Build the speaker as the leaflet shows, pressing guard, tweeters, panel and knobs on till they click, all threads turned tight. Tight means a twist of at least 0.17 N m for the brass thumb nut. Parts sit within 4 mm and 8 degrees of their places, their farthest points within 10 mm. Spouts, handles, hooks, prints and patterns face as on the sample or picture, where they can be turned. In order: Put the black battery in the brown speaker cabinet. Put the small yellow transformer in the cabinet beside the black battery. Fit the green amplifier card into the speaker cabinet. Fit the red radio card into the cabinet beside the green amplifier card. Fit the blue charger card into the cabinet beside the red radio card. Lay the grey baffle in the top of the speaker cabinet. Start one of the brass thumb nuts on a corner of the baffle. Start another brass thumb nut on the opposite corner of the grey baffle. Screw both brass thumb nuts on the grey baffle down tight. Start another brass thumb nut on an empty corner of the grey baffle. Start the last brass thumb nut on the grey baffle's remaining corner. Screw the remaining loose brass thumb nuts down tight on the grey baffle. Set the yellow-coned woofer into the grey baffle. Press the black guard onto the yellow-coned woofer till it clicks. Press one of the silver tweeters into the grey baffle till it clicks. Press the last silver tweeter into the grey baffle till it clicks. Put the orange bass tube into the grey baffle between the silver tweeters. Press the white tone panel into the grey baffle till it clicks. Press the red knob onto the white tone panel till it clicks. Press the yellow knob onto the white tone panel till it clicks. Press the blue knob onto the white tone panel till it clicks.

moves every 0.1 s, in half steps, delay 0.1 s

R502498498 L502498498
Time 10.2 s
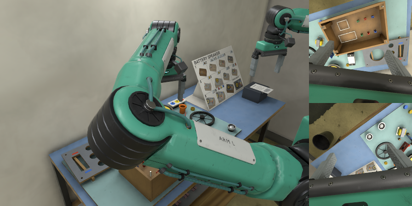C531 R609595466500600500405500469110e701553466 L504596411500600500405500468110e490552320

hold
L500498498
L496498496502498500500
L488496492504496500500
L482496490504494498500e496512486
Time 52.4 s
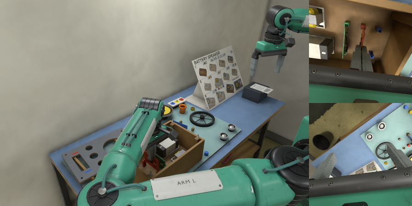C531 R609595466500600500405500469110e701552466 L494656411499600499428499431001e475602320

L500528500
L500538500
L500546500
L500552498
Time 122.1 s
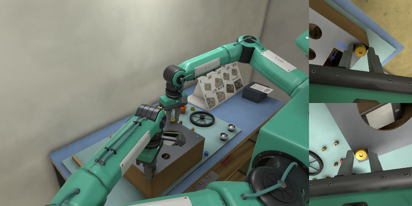C531 R518648456500600500425500434031e600580499 L494647384499600500485500401031e460593298

R502498500500394500500e498518504 L502498500500394502500e500492502
R502500500500394500500 L502498500500394502500
R504498500500410500500 L504498500500408500500
R504498500500432500500 L504500500500430500500
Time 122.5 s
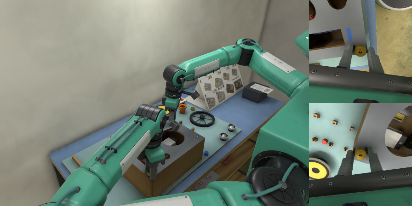C531 R518648456500600500489500401031e600584500 L494647384498600500556501417031e460592298

R502498500500484500500 L502498500500486500500
R502500500500540500469e496490496 L502498500500542500469
R502498498500580500500 L502498500500580500500
R504498500500600500500 L502498500500598500500e500496504
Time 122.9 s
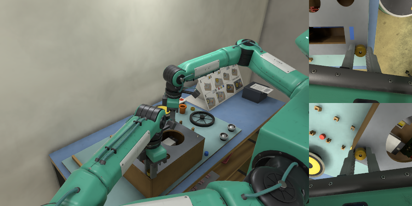C531 R518648456500600500472500404023e600583500 L494647384498600500540500408023e460593298

R504496500502606500500 L502498500500606500500
R504496500502606500500 L502498500500606500500
R504496500500606500500e498480494 L502498500500606500500
R504496500500606500500 L502498500500606500500
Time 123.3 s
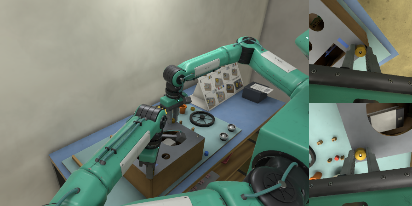C531 R518648456500600500413500451023e600579499 L494647384498600500465499406023e460593298

R504496500500606500500 L502498500500606500500
R504496500500604500500 L502498500500604500500e500500502
R504496500500592500500 L502498500500592500500
R504496500500572500500e496482492 L502498500500572500500
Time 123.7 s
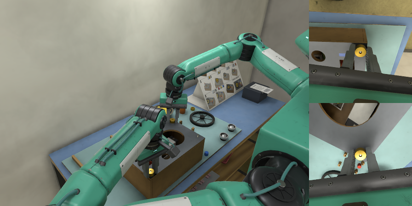C531 R518648456500600500403500523023e600576498 L494647384498600500411498455023e459594298

R504496500500542500500 L502496500500542500500
hold
hold
hold
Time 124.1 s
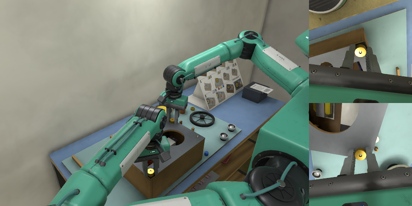C531 R518648456500600500409500541023e600574497 L494647384498600500404498472023e459594298

R504496500500524500500 L504496500500524500500
R504496500500552500500 L504496500500552500500
R504496500500574500500 L504496500500574500500
R504496500500586500500 L504496500500588500500
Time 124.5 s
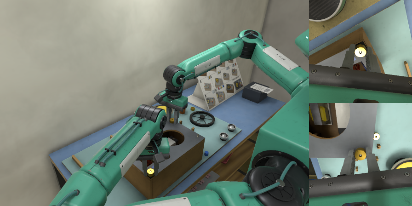C531 R518648456500600500427500568023e600572497 L494647384498600500400498505023e459595298

R504496500500592500500e494478488 L504496500500592500500e500500502
R504496500500596500500 L504496500500596500500
R504496500500596500500 L504496500500596500500
R504496500500594500500 L504496500498594500500
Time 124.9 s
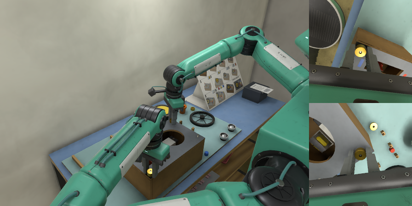C531 R518648456500600500487500599023e599568494 L494647384498600500426499568023e459595298

R504496500500594500500 L504496500498594500500e498500506
R504496500500592500500 L504496500498592500500
R502496500500582500500e494476484 L504496500498582500500
R502496500500566500500 L504496500498566500500
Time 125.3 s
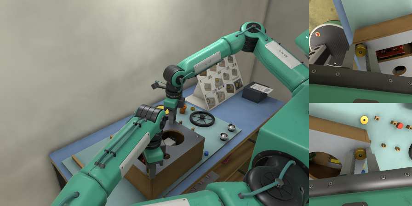C531 R518648456500600500550500587023e599563492 L494647384498600500483499598023e459596298

R502496500500538500500 L504496500498538500500
L504496500498514500500
R504496500500502500500
hold
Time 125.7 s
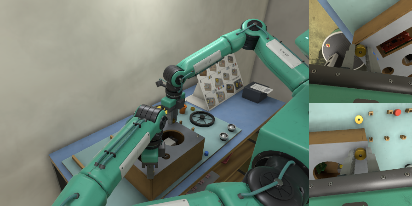C531 R518648456500600500564500577023e599561491 L494647384498600500500500600023e459597298

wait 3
R504494500
hold
hold
R504494500500512500500
R504494500500522500500
R504494500500518500500
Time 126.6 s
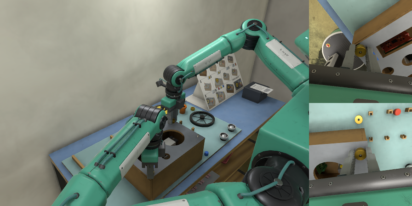C531 R518648456500600500568500573023e599561491 L494647384498600500500500600023e459597298

hold
hold
R504494500500512500500
R504494500500522500500
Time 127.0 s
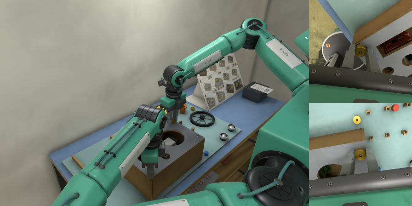C531 R518648456500600500573500569023e599560490 L494647384498600500500500600023e459597298

R504494500500516500500
R504494500500506500500
hold
hold
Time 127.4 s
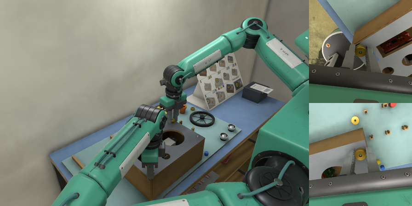C531 R518648456500600500579500561023e599560490 L494647384498600500500500600023e459597298

R504494500500524500500 L504496500498526500500
R504494500500548500500 L504496500498556500500e498496504
R504494500500566500500 L504496500498580500500
R504494500500578500500 L504496500498596500500
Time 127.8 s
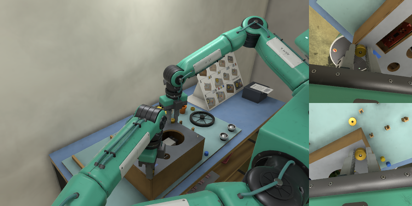C531 R518648456500600500594500535023e598557488 L494647384499600500535500594023e459596298

R504494500500584500500e494472478 L504496500498602500500
R504492500500586502500 L502496500498602500500e498500504
R504492500500586502500 L502496500500600500500
R504492500500584500500 L502496498500600502500
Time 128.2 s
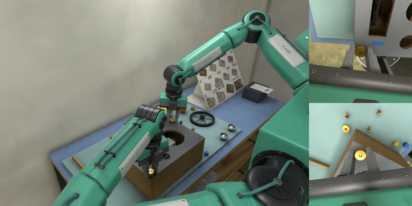C531 R518648456500600500596500473023e597551483 L494647384499600500589501545023e459597298

R502492500500572500500 L504496498500588502500
R502492500500560502500 L504496498500572502500e500498504
R504492500500534502500 L504496500500542502500
L504496500500518500500
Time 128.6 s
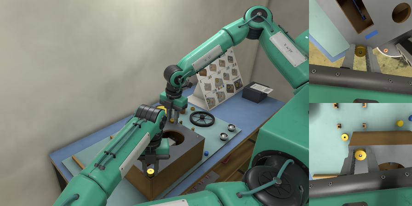C531 R518648456500600500577500436023e596547480 L494647384498600500600502499023e459597299

hold
R502492500500502500500
hold
hold
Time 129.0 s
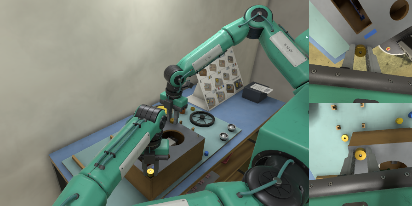C531 R518648456500600500576500435023e596547480 L494647384498600500600502496023e459597298

hold
hold
L504494498
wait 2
L504494498500514500500
L504494498500524500500
L504494498500522500500
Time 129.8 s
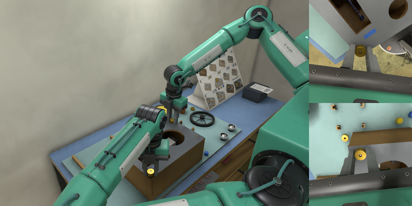C531 R518648456500600500576500435023e596547480 L494647384499600500599501490023e459598298

hold
hold
R502492500500500500510
R502492500500500500508
